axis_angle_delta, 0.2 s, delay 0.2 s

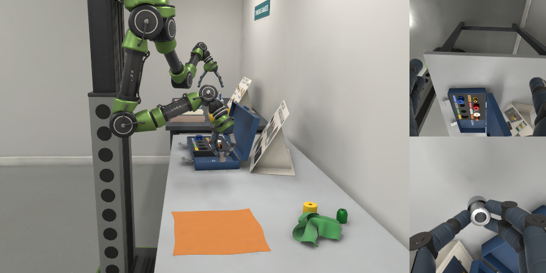R 373 -198 939, 0 0 -100, -88 47 0, 13, tips 0 -15 145, 12 17 146, -12 13 146. L 328 721 1112, 0 -20 -98, 100 0 0, 126, tips 0 75 145, 12 -74 147, -12 -74 147. Base. Camera 311 -1591 1351, -1 97 -24, 100 1 1

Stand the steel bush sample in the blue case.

right position: -2.8 10.2 0.1; rotation: 0.01 0.03 1.00 11.2; gripper: 0.0; thumb: 0.0 1.4 -0.6; index: 0.0 -1.3 -0.5; middle: 0.0 -1.0 -0.4
left position: 0.0 0.0 0.0
base: 0.0 0.0 0.0
